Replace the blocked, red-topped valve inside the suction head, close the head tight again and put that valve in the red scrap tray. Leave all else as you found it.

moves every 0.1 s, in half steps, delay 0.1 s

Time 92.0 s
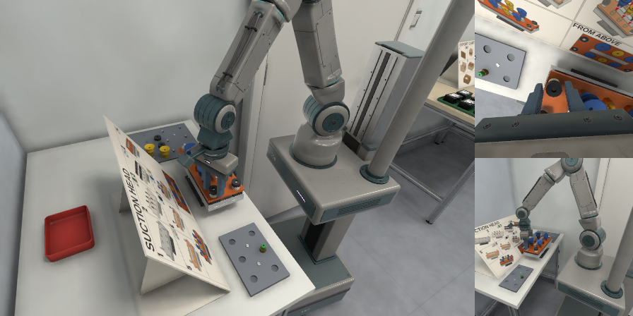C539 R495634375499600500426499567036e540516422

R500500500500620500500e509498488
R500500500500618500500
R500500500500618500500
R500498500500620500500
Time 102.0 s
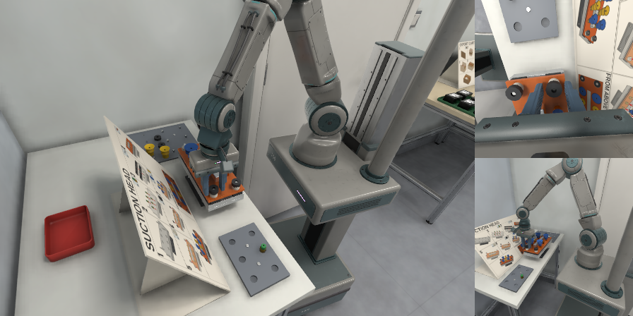C539 R495634375499600500406499466035e535517428

R500500500500618500500
R500500500502620499500
R500500500502620499500
R500500500500618500500e511498487
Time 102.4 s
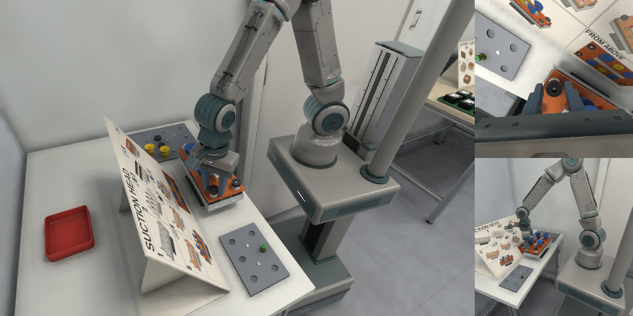C539 R495634375499600500413500550035e540516422

R501500502500618500500
R499500503500620500500
R500500500500620500500
R500500500500620500500
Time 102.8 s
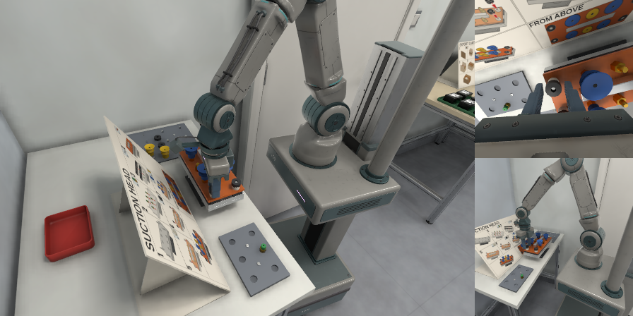C539 R495634375500600500483500598035e542515419

R500500500500620500500
R500500500500618500500
R500500500500618500500
R500500500500620500500
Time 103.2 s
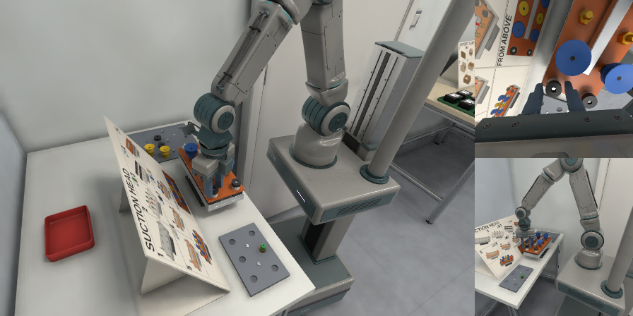C539 R495634375500600500564500577035e545515415

R500500500500620500500
R500500500501620502500
R500498500501604502465
R500498500500522500500
